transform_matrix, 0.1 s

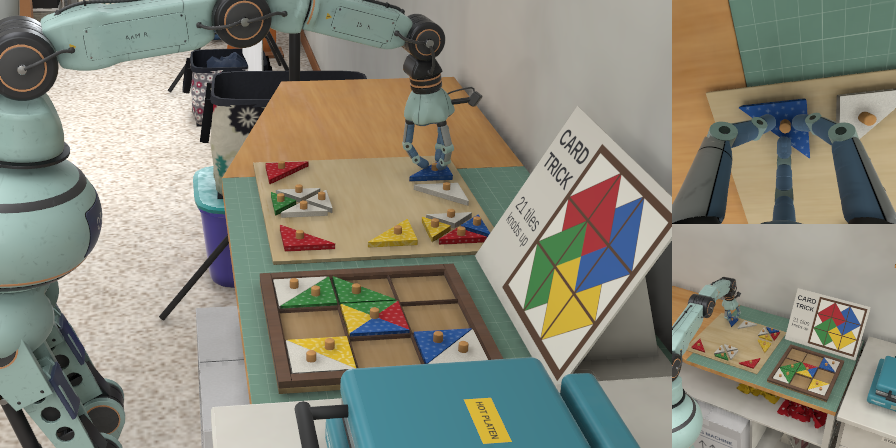R 734 106 39, 16 2 -99, -59 -80 -12, 23, tips 0 -19 146, 17 10 146, -17 10 146. Base. Camera 242 -1875 842, 14 90 -42, 99 -14 2
matrix: 0.788 -0.594 0.163 0.734 -0.605 -0.796 0.023 0.106 0.116 -0.117 -0.986 0.039; gripper: 0.023; thumb: 0.000 -0.019 0.146; index: 0.017 0.010 0.146; middle: -0.017 0.010 0.146
base: 0.000 0.000 0.000

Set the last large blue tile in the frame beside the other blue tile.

matrix: 0.787 -0.594 0.165 0.734 -0.605 -0.796 0.023 0.106 0.117 -0.118 -0.986 0.037; middle: -0.017 0.009 0.146
